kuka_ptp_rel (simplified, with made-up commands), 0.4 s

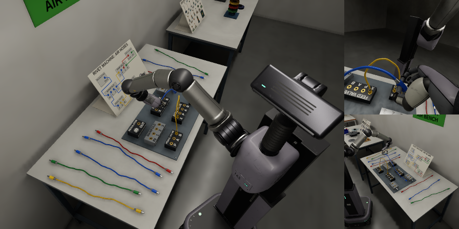R joints 155 42 -54 78 158 99 27, 147 -531 242, -54 -16 -83, -29 96 0, 2, tips 15 28 89, 17 47 91, 6 38 52, -8 37 46. Torso joints 832. Base. Camera 606 153 1118, -40 -51 -76, -81 58 4

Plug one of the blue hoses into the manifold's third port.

GRIP(0.0)
